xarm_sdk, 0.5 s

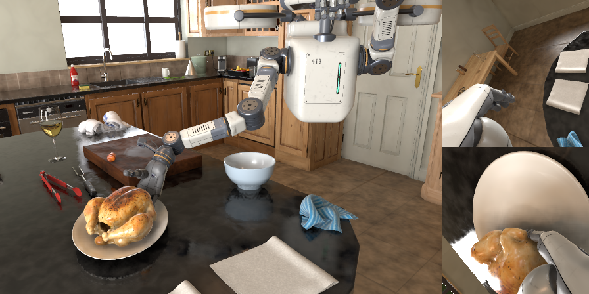R 522 -591 96, 94 -34 5, 0 -17 -99, 96, tips 18 -14 122, 23 131 110, 1 129 119, -23 126 112, -35 118 92. L 432 -81 547, 0 0 -100, -100 0 0, 96, tips 15 12 123, 21 -106 124, 4 -106 125, -13 -107 122, -28 -104 102. Camera 1382 -249 511, -95 -9 -31, -9 100 -2
right.set_servo_cartesian([521.9, -590.9, 96.3, -86.8, -9.0, -110.5])
right.set_gripper_position(850)
right.move_thumb(18.1, -14.4, 122.4)
right.move_index(22.6, 130.9, 109.9)
right.move_middle(1.5, 129.1, 118.8)
right.move_ring(-23.3, 125.7, 112.2)
right.move_little(-35.4, 117.6, 92.0)
left.set_servo_cartesian([432.1, -80.9, 547.4, -180.0, -0.1, -90.0])
left.set_gripper_position(850)
left.move_thumb(15.0, 12.0, 123.1)
left.move_index(21.1, -105.7, 124.2)
left.move_middle(4.0, -106.2, 125.3)
left.move_ring(-12.5, -106.9, 121.5)
left.move_little(-28.1, -104.4, 102.2)

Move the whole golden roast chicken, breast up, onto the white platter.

right.set_servo_cartesian([522.1, -589.7, 93.5, -87.1, -8.7, -110.3])
right.move_thumb(15.9, -7.7, 124.2)
right.move_index(26.7, 127.3, 112.6)
right.move_middle(-2.0, 136.9, 115.4)
right.move_ring(-20.3, 132.9, 108.1)
right.move_little(-36.2, 121.4, 87.2)
left.set_servo_cartesian([432.6, -80.8, 547.2, -180.0, -0.1, -90.0])
